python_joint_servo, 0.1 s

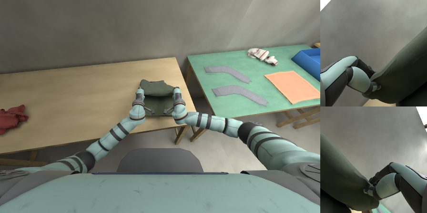R joints 36 32 -69 98 -21 -84 123, 519 -93 129, 74 -1 -67, 67 -2 74, 2, tips 18 26 105, 19 42 105, 4 39 105. L joints 14 18 -40 99 -43 -57 94, 516 111 129, 74 4 -67, -67 -4 -74, 2, tips 9 -26 104, 18 -40 105, 3 -42 107. Torso joints 338. Base. Head 0 56. Camera 83 0 655, 52 0 -85, 0 -100 0
right.servo_j([0.630, 0.560, -1.210, 1.712, -0.373, -1.457, 2.150])
right.gripper.move(0.002)
right.move_thumb(0.018, 0.026, 0.105)
right.move_index(0.019, 0.042, 0.105)
right.move_middle(0.004, 0.039, 0.105)
left.servo_j([0.243, 0.308, -0.701, 1.724, -0.743, -1.002, 1.639])
left.gripper.move(0.002)
left.move_thumb(0.009, -0.026, 0.104)
left.move_index(0.018, -0.040, 0.105)
left.move_middle(0.003, -0.042, 0.107)
torso.move(0.338)
base.move(0.000, 0.000, 0.000)
head.move(0.000, 0.978)

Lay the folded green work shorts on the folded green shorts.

right.servo_j([0.584, 0.558, -1.234, 1.727, -0.398, -1.482, 2.168])
right.gripper.move(0.000)
right.move_thumb(0.017, 0.063, 0.085)
right.move_index(0.014, 0.016, 0.090)
right.move_middle(0.005, 0.030, 0.098)
left.servo_j([0.193, 0.318, -0.734, 1.739, -0.778, -1.018, 1.679])
left.gripper.move(0.000)
left.move_thumb(0.018, -0.064, 0.085)
left.move_index(0.014, -0.016, 0.090)
left.move_middle(0.004, -0.028, 0.098)
head.move(0.002, 0.979)
